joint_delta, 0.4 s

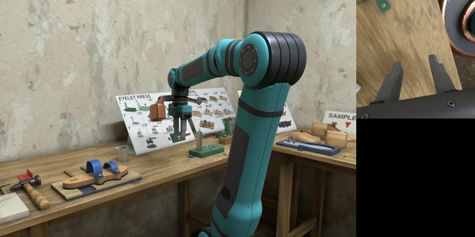R joints 41 -22 122 0 80 -101, 340 -244 129, 0 1 -100, -86 50 0, 40. Camera -189 782 386, 46 -87 -17, -89 -46 0

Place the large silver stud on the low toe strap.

R658529480493488684500
